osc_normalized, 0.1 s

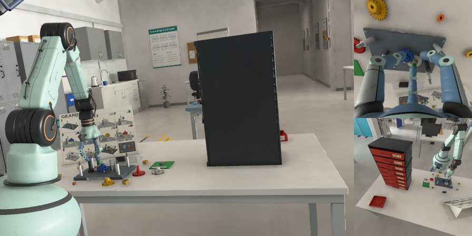R 338 246 98, 1 0 -100, -2 100 0, 36, tips 0 -26 147, 23 13 146, -22 13 146. Base. Camera -524 -1008 472, 75 64 -16, 63 -77 -12

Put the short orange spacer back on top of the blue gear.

[-0.136, 0.030, -0.006, -0.010, 0.007, 0.038, 0.49, 0.000, 0.000, 0.000, 0.000, 0.000, 0.000, 0.000, 0.000, 0.000, 0.000, 0.000, 0.000]
